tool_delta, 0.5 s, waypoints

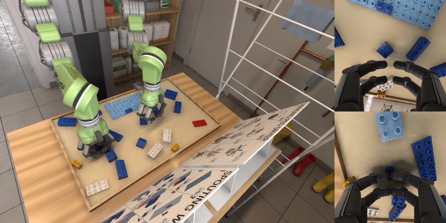R -165 594 342, 8 99 -7, 71 0 70, 1, tips 18 -9 131, 18 8 131, -18 6 130, -18 -6 130. L 17 550 491, 8 99 -6, 60 0 80, 11, tips 18 13 131, 18 -14 130, -18 -13 131, -18 13 130. Base. Camera 1448, 11 71 69, 99 -15 0

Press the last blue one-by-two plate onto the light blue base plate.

R530544475497500469499t500503499i500496498m500498499r500502499 L421497503506510602500t500500500i500501500m500500500r500500500 B500500500
